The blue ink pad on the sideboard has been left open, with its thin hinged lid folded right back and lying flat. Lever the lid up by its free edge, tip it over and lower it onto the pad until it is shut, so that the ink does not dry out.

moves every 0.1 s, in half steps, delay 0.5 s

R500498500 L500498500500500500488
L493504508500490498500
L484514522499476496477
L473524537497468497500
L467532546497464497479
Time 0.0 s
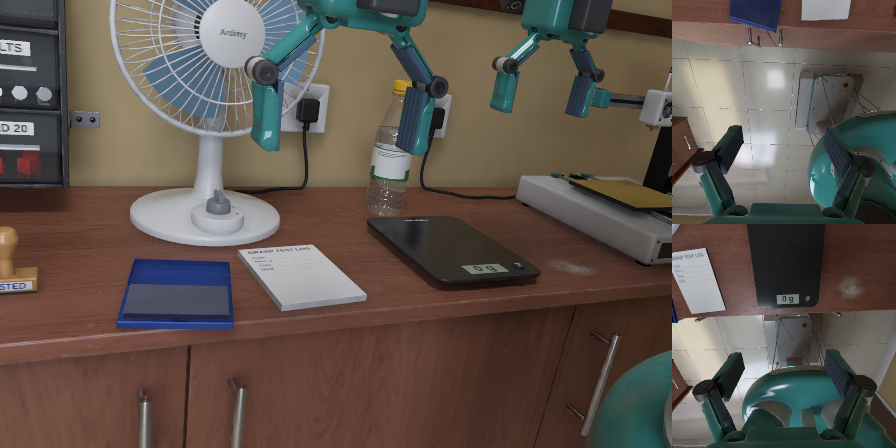C520 R563518415500600500592500539096e629446390 L507521349500600500592500539096e551436299

L462536553497464497500
L457540558499466496481
L456542563499466496500
L458542562499464496482
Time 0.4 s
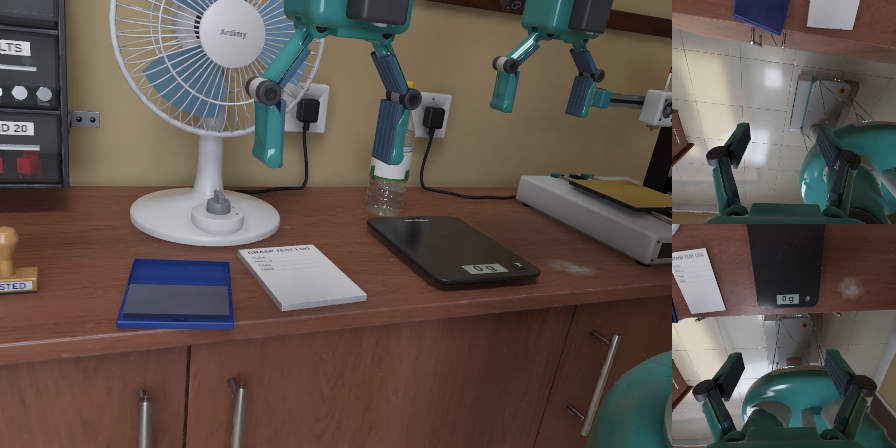C520 R563518415500600500592500539096e629446390 L504523352502600500587498550075e548436301

L458542562499464496500
L458542560497464497482
L458542560498466498500
L460542562500466498482
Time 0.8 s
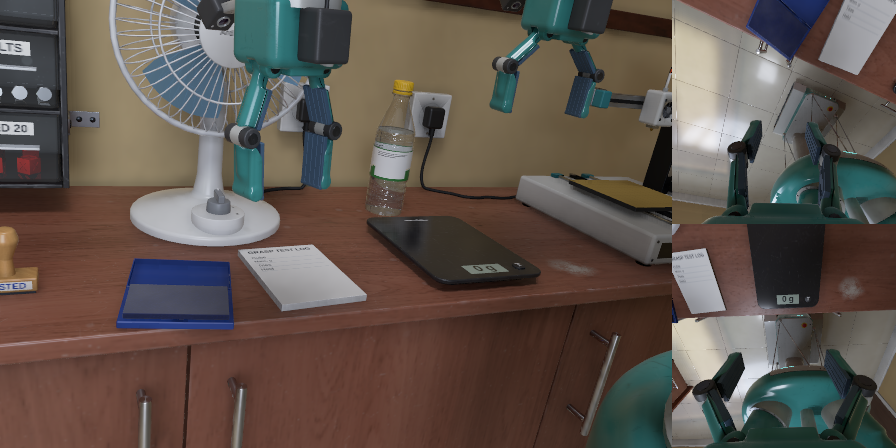C520 R563519415500600500592500539096e629446390 L495532365506600498570497571050e535440314

L461542564499464496500
L461544564499464496500
L463546563500466498500
L463546563500466498500
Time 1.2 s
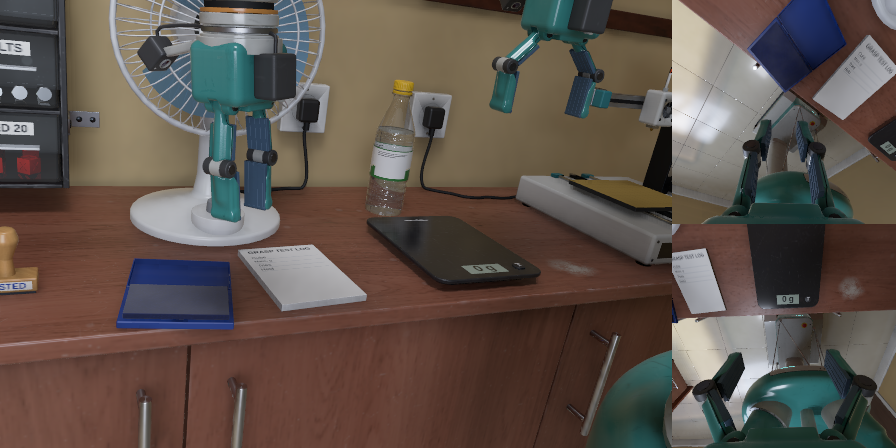C520 R563519415500600500592500539096e629446390 L486542378510600498548497588027e522448329

L468542558499464496500
L473540553499464496500
L479532545500464498500
L487526536500466498500
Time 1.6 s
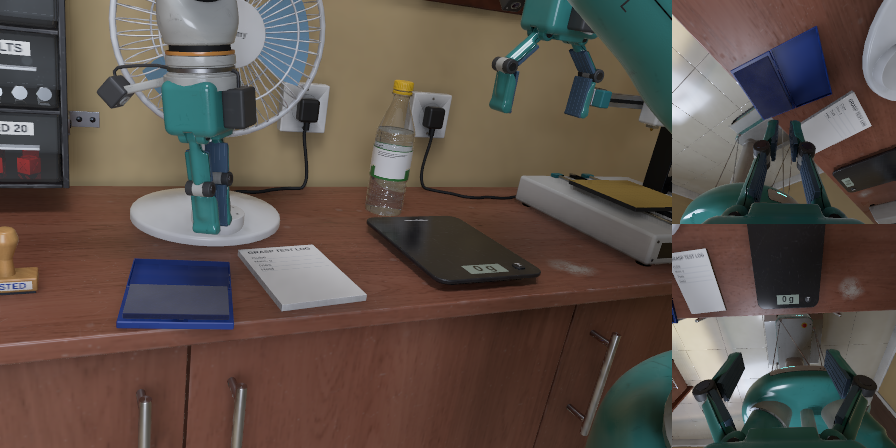C520 R563519415500600500592500539096e629446390 L477552393513599499523498597014e512460342

L494514522500476498500
L498504509500488498500
hold
hold
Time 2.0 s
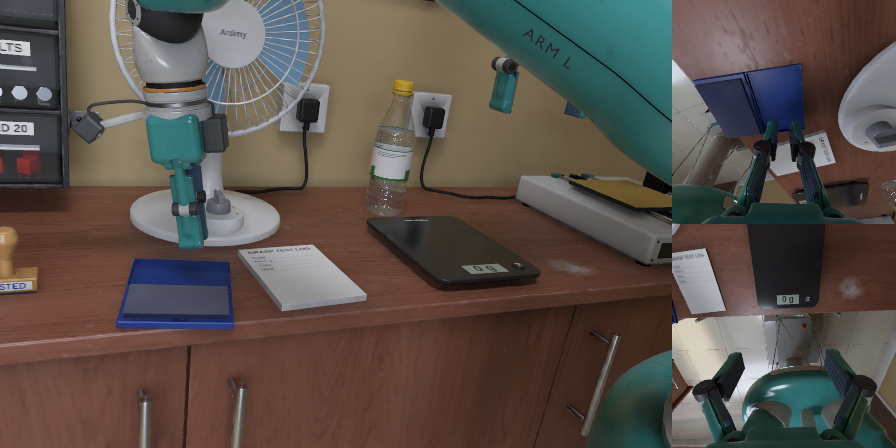C520 R563519415500600500592500539096e629446390 L470562405516599501496499600014e506476354

hold
hold
hold
L502494498
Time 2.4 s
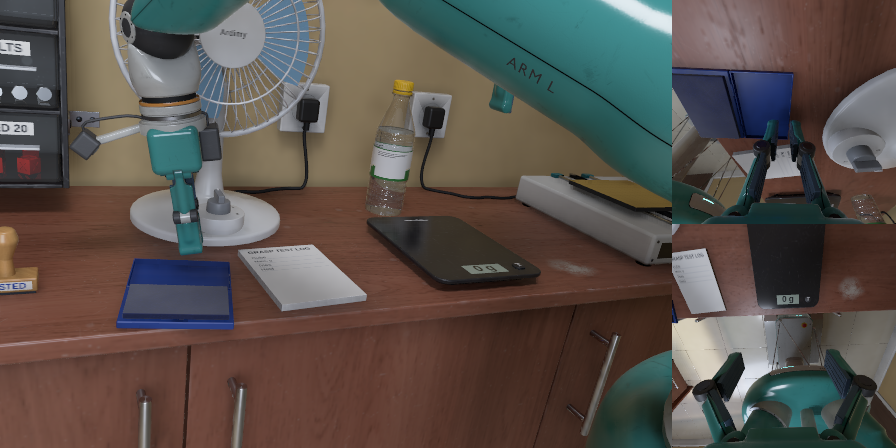C520 R563519415500600500592500539096e629446390 L469566409518598503480501598014e505483358

hold
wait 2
L499508506500500502500
L499516513
L498516511
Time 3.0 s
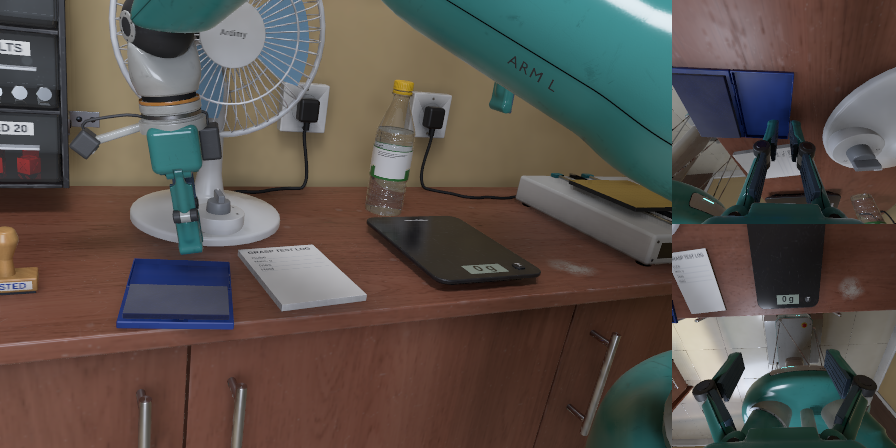C520 R563519415500600500592500539096e629446390 L469565409517598503481500598014e505482358

L498514502
L500514498
L500512498
L500508500
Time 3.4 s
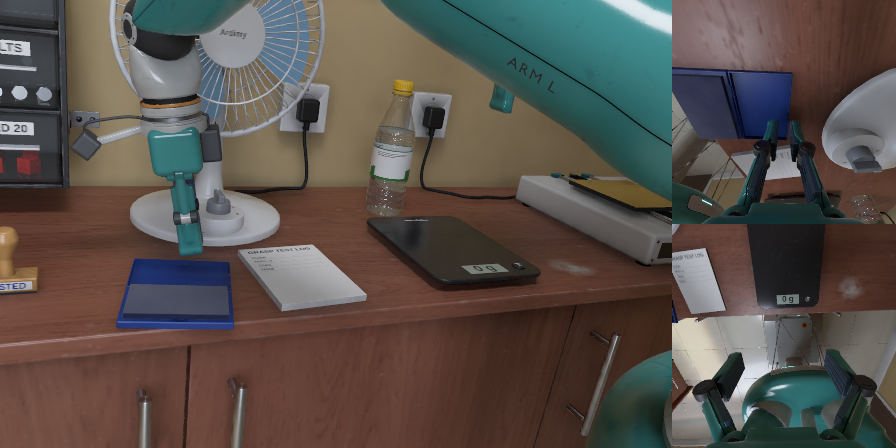C520 R563519415500600500592500539096e629446390 L469567410517599503481500598014e505483358

hold
L502500500500502500486
hold
hold
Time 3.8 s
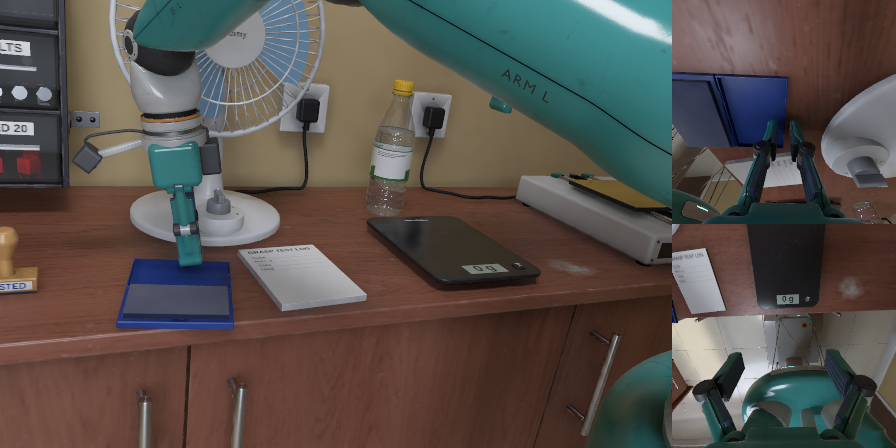C520 R563519415500600500592500539096e629446390 L469570411517599503481500598014e504486360

hold
L500500498
hold
L502496498508500500500
L501486496523500503500
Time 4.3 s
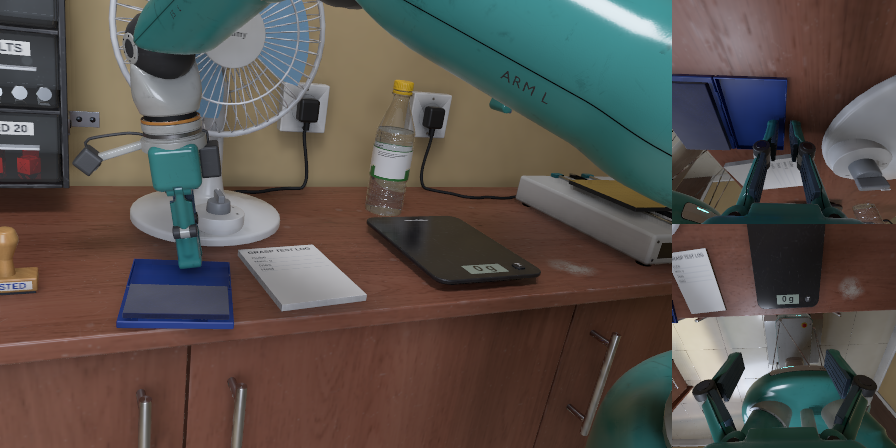C520 R563519415500600500592500539096e629446390 L469571411517599503481500598013e504486360

L501476494534500507500
L502472489539500508500
L504474489538500506500
L502476489536500506500
